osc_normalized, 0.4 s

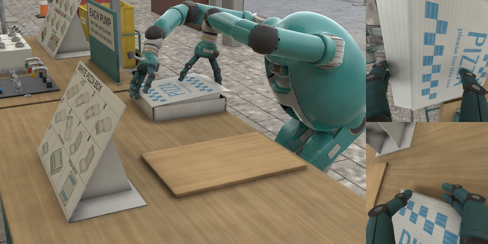R 734 19 78, 45 53 -72, 26 -85 -46, 60, tips 0 -39 145, 12 38 146, -12 39 147. L 492 -6 86, 23 -1 -97, 97 -1 23, 126, tips 0 75 145, 12 -81 143, -12 -82 143. Base. Camera 1270 1653 647, -37 -85 -37, -92 39 0

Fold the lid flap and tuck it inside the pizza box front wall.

[0.000, 0.000, 0.000, 0.000, 0.000, 0.000, 0.06, 0.000, 0.000, 0.000, 0.000, 0.000, 0.000, 0.000, 0.000, 0.000, 0.139, -0.003, 0.029, 0.000, 0.000, 0.000, -1.00, 0.000, 0.000, 0.000, 0.000, 0.039, 0.012, 0.000, 0.040, 0.013, 0.000, 0.000, 0.000]
